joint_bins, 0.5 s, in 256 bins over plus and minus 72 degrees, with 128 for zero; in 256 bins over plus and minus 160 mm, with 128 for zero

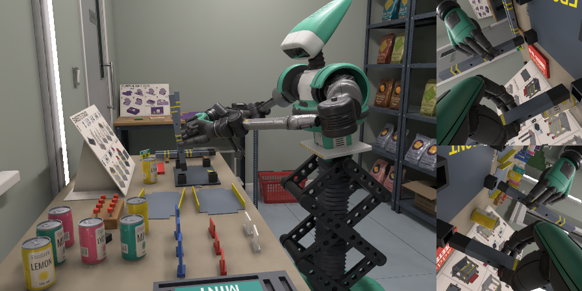R joints 51 49 -53 117 28 -29 -44, 591 -67 966, 95 2 -30, -2 100 1, 15, tips 16 32 124, 24 62 126, 7 62 125, -10 43 56, -22 42 51. L joints 78 67 -83 117 18 -13 -18, 594 137 969, 95 -2 -31, 1 100 -1, 15, tips 15 -32 124, 24 -62 125, 6 -62 125, -10 -43 56, -22 -42 51. Torso joints 221. Base. Camera 644 1456 1229, -13 -97 -20, -99 14 -2

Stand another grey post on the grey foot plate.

128 128 127 126 129 132 126 0 128 128 128 128 128 128 128 128 128 128 128 128 128 128 128 101 128 151 127 102 134 135 1 128 128 128 128 128 128 128 128 128 128 128 128 128 128 128 128 128 128 128
